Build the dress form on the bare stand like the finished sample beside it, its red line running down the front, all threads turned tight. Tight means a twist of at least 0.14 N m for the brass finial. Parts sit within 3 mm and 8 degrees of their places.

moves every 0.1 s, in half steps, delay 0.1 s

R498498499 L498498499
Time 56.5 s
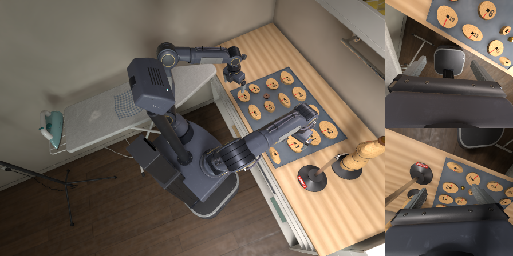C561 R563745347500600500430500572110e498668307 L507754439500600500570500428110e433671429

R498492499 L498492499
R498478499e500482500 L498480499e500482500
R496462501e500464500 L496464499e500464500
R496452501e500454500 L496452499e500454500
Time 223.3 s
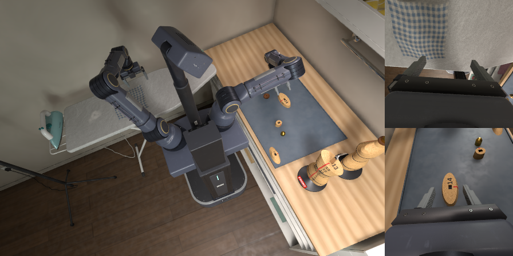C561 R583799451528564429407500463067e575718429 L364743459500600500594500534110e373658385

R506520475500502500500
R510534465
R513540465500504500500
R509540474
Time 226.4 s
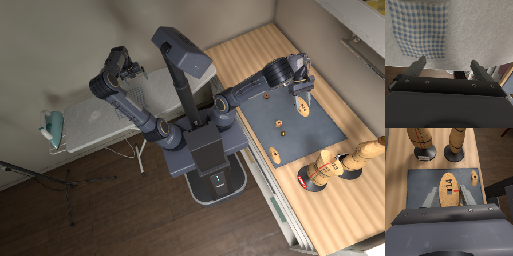C561 R590756395512574434407485466053e544669385 L364743458500600500594500535110e373658385

R501418395485500497500e426472462
R500418397489498487500e424484445
R500416397493498483500e415494429
R497414397496498478500e410504423
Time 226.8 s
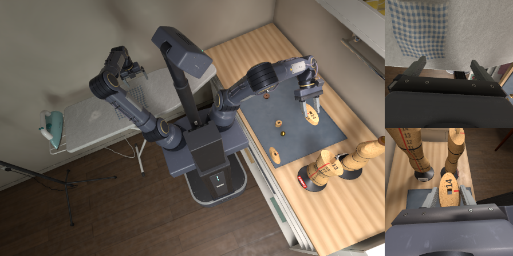C561 R591738374516568428407487466053e528663376 L364743459500600500594500534110e373658385

R497418402499500477500e412512427
R493424407500500483500e421516439
R492434418498500489500e437516455
R494452437
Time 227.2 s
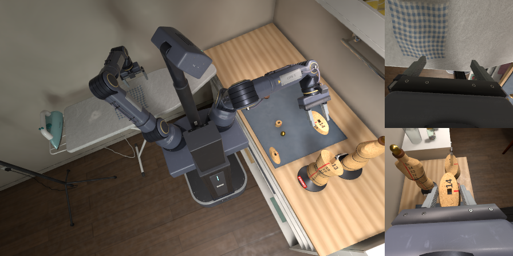C561 R589722354526565428406499465053e509665361 L364743458500600500594500534110e373658385

R494468457
R496486478
hold
hold
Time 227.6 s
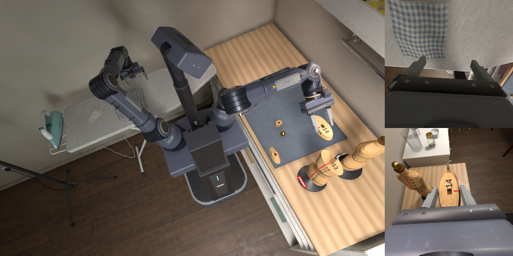C561 R588716346526564428406500466053e503667357 L364743458500600500594500534110e373658385

R500500500
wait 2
R500500500
R502502501
hold
R500500500
hold
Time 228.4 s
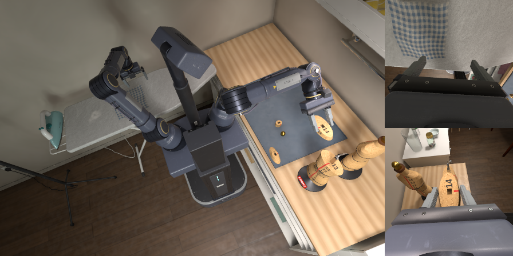C561 R589716347526564428406500466053e503667357 L364743458500600500594500534110e373658385

hold
R506500482
R514500460
R524502436
R531504419e507522473
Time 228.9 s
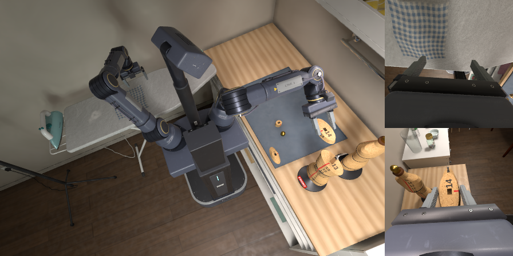C561 R591716341526564428406500466053e503667357 L364743458500600500594500534110e373658385

R535506410e512528467
R534508411
R528512427
R520516448
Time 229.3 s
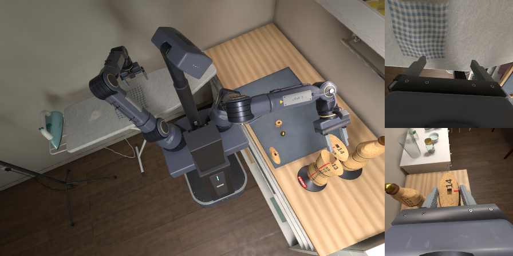C561 R597718323526564428406500466053e506672351 L364743458500600500594500534110e373658385

R510520473
R503524490
R501526498
R500526500
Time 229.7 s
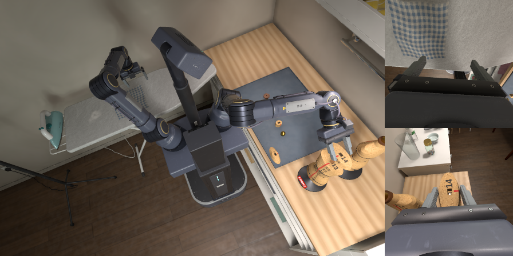C561 R599723317526564428406500466053e507675348 L364743458500600500594500534110e373658385

R499524502e502512487
R499526502e502512487
R500532500
R500538500
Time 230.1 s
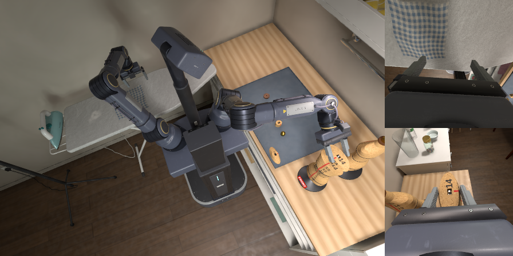C561 R599729318526564428406500466053e508677346 L364743458500600500594500534110e373658385

R500548500
R501562498503500500500
R501548498
R500530500500500500515
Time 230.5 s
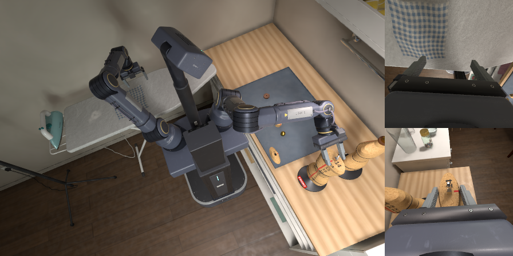C561 R600739318527564428406501466053e510679344 L364743458500600500594500534110e373658385

R498514499
hold
R500502500
hold
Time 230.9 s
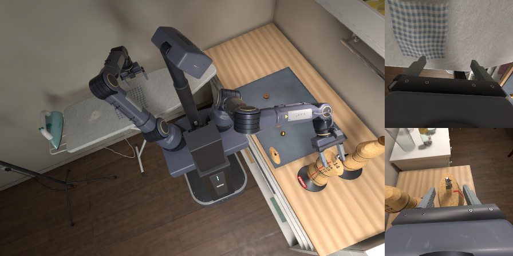C561 R600742317527564428406500466068e511680344 L364743458500600500594500534110e373658385

hold
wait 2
R490496520e494498501
R481492543500500500489
R468490573
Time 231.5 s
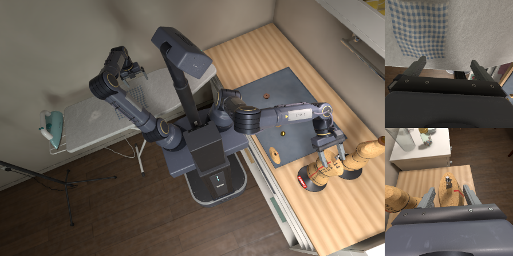C561 R599742319527564428406500466068e511680344 L364743458500600500594500534110e373658385

R457488595e489468529
R447492612e490468532
R443498617502500501500e494470533
R440504622503498500500e500470534
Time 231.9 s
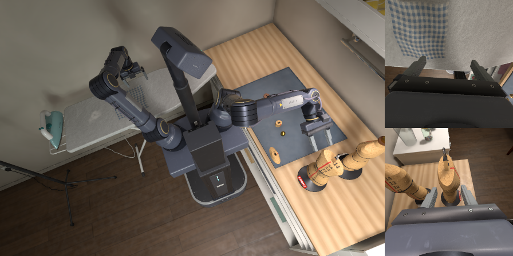C561 R591740338527564428406501465057e509674349 L364743458500600500594500534110e373658385

R436508624e510472534
R437514619502500497500e523476536
R437522619e535478544
R435528618502502497500e548476557
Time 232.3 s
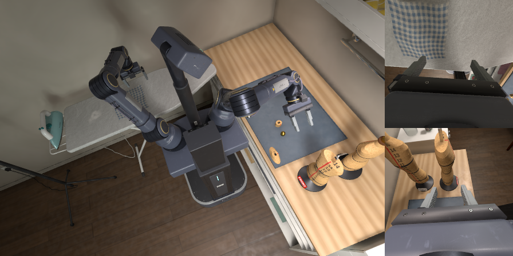C561 R578741363529564429407502464057e511668357 L364743458500600500594500534110e373658385

R435532618503502495500
R435538618505504493500
R436542614505504493500
R434548613503504495500
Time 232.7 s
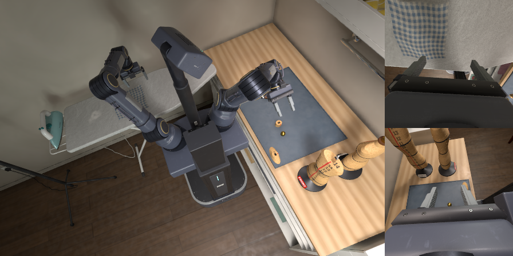C561 R564748388531564429406507465057e521662373 L364743458500600500594500534110e373658385

R435554608504506498500
R436558607504508498500
R436564607503506500500
R437568602502506501500
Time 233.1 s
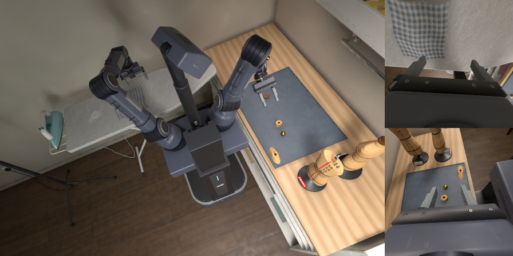C561 R551759411530564429405510469057e525657409 L364743458500600500594500534110e373658385

R435574601501506506500
R437576598501506508500
R437582598500504510500
R437584595500504510500
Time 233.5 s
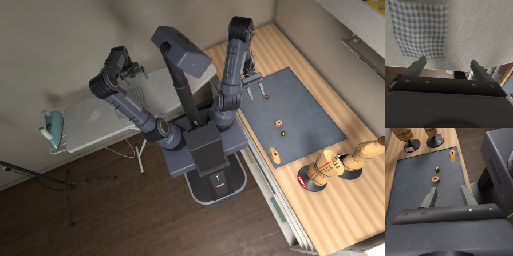C561 R537774431526563427404507472057e514664446 L364743459500600500594500534110e373658385

R439584589500502510500
R443580582500502507500
R446574575
R459556557502500504500
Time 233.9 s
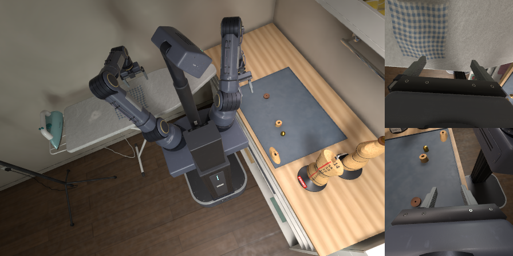C561 R525791450521563425403501474057e506680468 L364743459500600500594500534110e373658385

R473538537
R486520520
R495506507
hold
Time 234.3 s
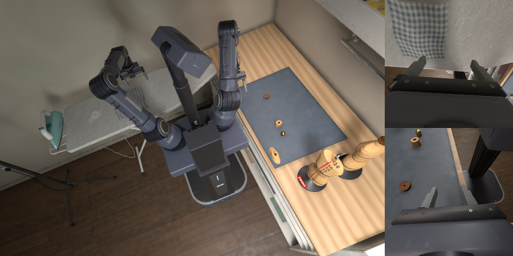C561 R518800459520564426403500474057e502689475 L364743459500600500594500534110e373658385

hold
hold
hold
B495500500
B487500500
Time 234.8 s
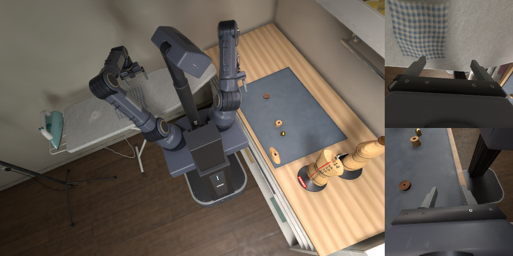C561 R518800459520564426403500474057e503689475 L364743459500600500594500534110e373658385

B476500500
B467500499
B458500499
B451500499
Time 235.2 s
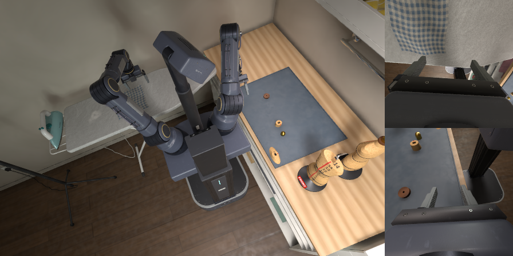C561 R521800450520564426403500474057e506688466 L367743450500600500594500534110e377658376

B445500499
B439500499
B434500499
B429500499
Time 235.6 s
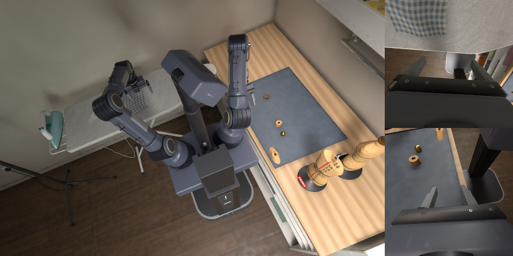C561 R529800429519564426403500475057e514689445 L375743429500600500594500534110e384658356

B429500499
B428500499
B430500499
B432500499
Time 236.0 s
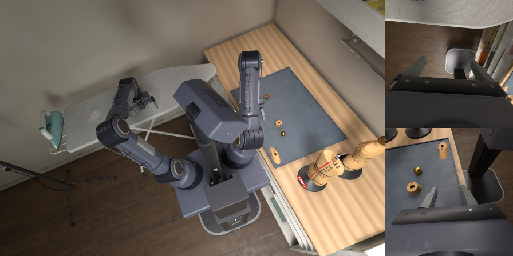C561 R540800400519564426403500475057e524689417 L386743401500600500594500534110e395658328

B436501499
B442501499
B447500499
B455500499
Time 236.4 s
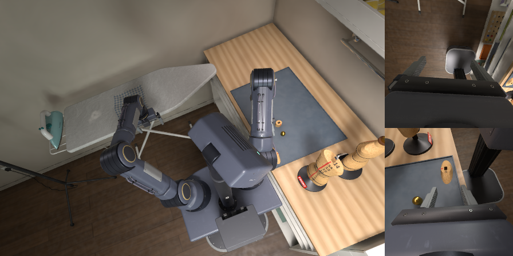C561 R549800375519564426403500475057e533689391 L395743376500600500594500534110e404658303

B464500500
B473500500
B483500500
B492500499
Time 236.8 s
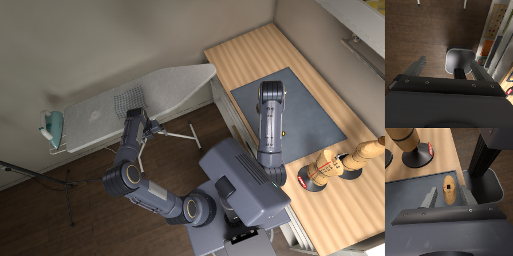C561 R555800359519564426403500475057e539689376 L401743361500600500594500533110e409658288

hold
hold
hold
hold
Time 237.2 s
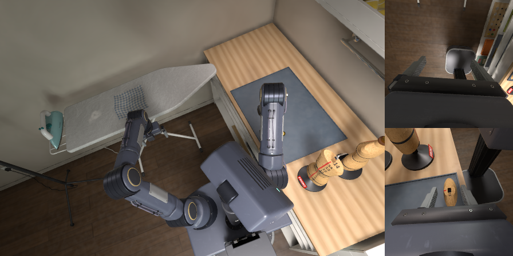C561 R555800358519564426403500475057e540689374 L401743360500600500594500533110e410658286

R501508488
R503520482500498500500
R503532475
R503538475500498500500
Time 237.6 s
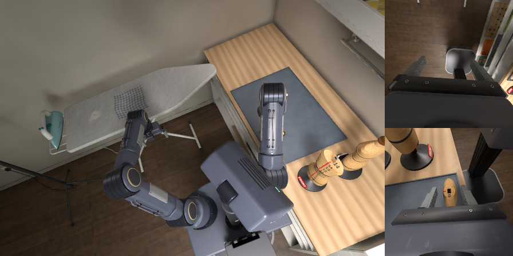C561 R556802356519564426403500475057e540690375 L401743359500600500594500533110e410658286

R503536482
R501528491
R501516496
hold
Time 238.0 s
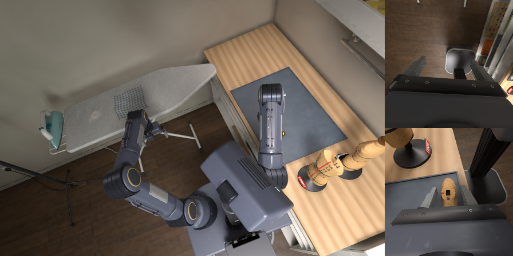C561 R556809352520564426403500474057e539696378 L401743359500600500594500533110e410658286

hold
R498498499502500501480
hold
hold
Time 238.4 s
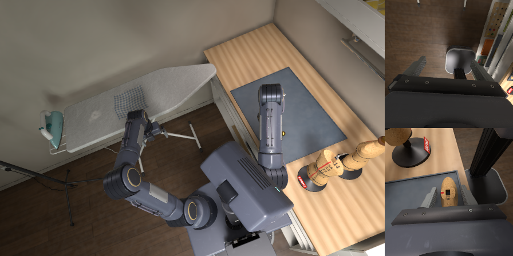C561 R556810352520564426403500474057e540696378 L401743359500600500594500533110e410658286

hold
hold
hold
R501500498
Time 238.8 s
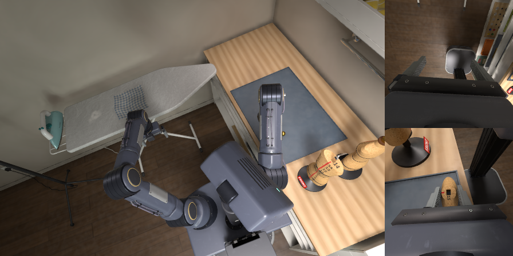C561 R556810352519564426403499474040e540696378 L401743359500600500594500533110e410658286

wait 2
R501480498
R502456497
R505426493504504498500
R507404490505510496500
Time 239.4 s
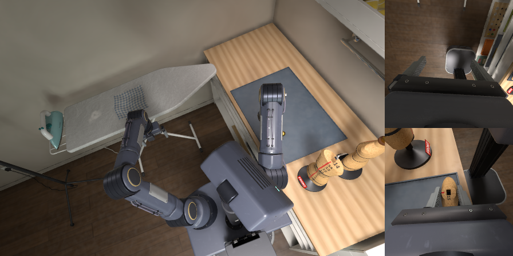C561 R556806352519565426403499474040e540692376 L401743359500600500594500533110e410658286

R506386487515528493500
R508384486521548490500
R507392483524562490500
R506406485523570492500
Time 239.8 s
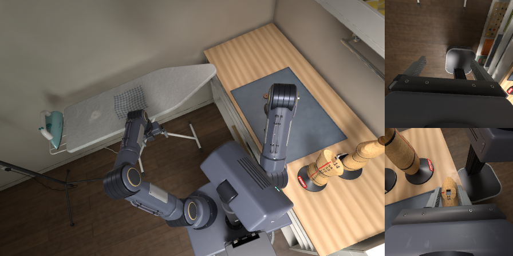C561 R558784351509571430400506493040e546672357 L401743359500600500594500533110e410658286

R505416486519574494500
R508414486517576497500
R510414482513574499500
R514410480512576504500
